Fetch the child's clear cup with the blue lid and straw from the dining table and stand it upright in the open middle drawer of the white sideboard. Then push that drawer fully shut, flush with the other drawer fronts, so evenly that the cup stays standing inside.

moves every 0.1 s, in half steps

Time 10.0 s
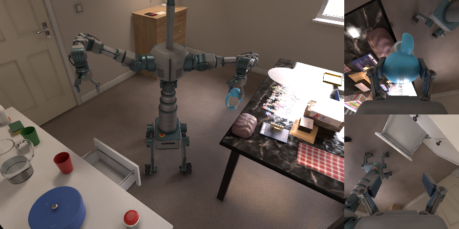C539 R380664502500600501400500496096e366623577 L599685528500600500448500585073e642655598

B508429430
B508431433
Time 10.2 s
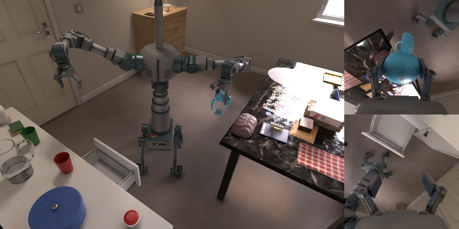C539 R353664512500600501400500506096e348623588 L574685515500600500457500590073e624655580

B509432434
B508435436
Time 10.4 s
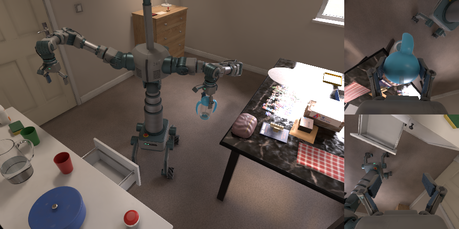C539 R330664524500600500401500516096e332623601 L550685504500600500466500594073e606655564

B508437439
B508440442
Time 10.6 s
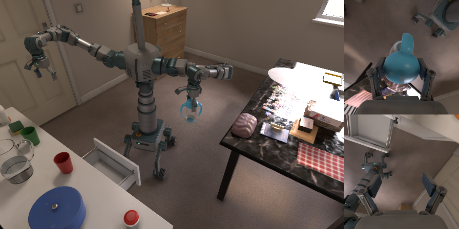C539 R309664537500600500403500525096e318623613 L527684498500600500475500597073e587655552

B508443444
B507446448
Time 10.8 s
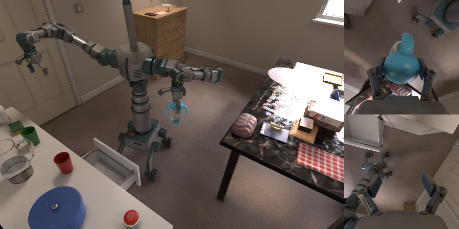C539 R292664551501600500406500533096e306623626 L505684493500600500483500599073e569655541

B506451453
B506454456
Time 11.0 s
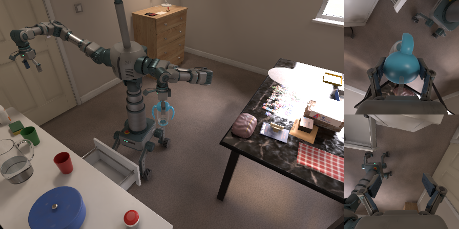C539 R277664563501600500408500540096e297623638 L486684491500600500490500600073e553655534

B506459459
B506463463
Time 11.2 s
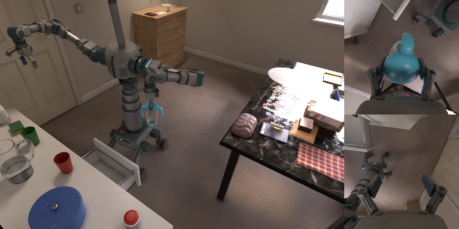C539 R266664575501600500411500545096e291622649 L470684490500600500496500600073e540656529

B505468468
B504472473
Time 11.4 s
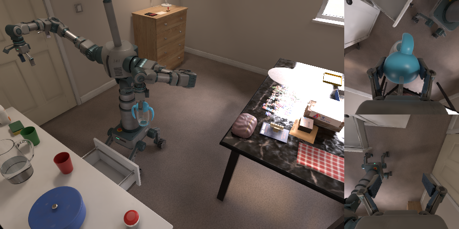C539 R258664584501600500413500549096e286622657 L458684490500600500501500600073e528656525

B503477478
B503483483
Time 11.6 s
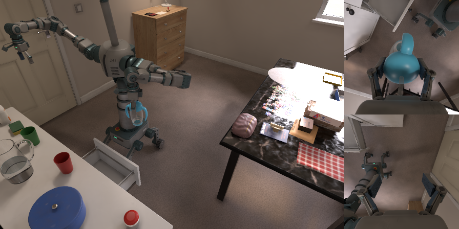C539 R253664591501600500415500552096e282622664 L450684490500600500504500600073e520656523

B502488488
B501493493
